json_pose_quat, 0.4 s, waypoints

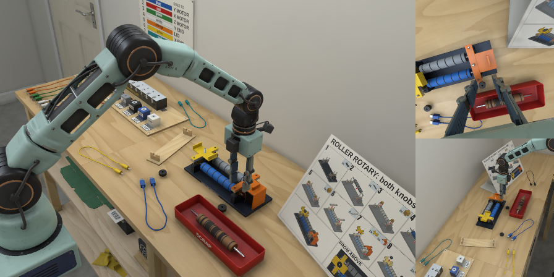R 605 -94 114, 1 0 -100, 2 -100 0, 42. Base. Camera -72 -739 888, 54 63 -56, 77 -64 2
{"arm": {"position": [0.605, -0.094, 0.114], "rotation": [0.000, 1.000, 0.010, 0.004], "gripper": 0.042}, "base": [0.000, 0.000, 0.000]}

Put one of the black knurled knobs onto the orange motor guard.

{"arm": {"position": [0.559, -0.073, 0.073], "rotation": [0.000, 1.000, 0.010, 0.001]}}
